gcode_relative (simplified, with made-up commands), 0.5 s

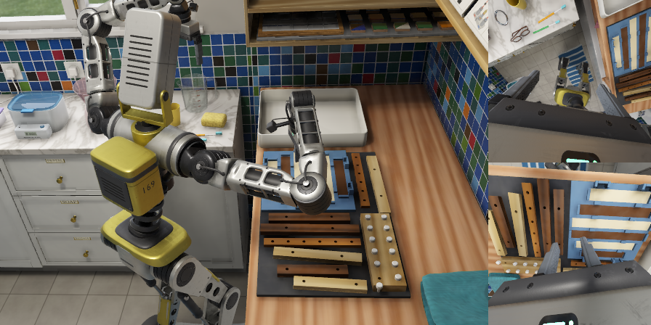R 295 -349 209, 0 0 -100, 63 78 0, 41. L 322 111 427, 0 0 -100, 0 -100 0, 110. Base. Camera -727 -1005 1132, 61 52 -60, 62 -78 -6

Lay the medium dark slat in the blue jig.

T1 G91 G1 X-15.4 Y-38.5 Z-104.1 A0.0 B-0.1 C-14.0 S40.6
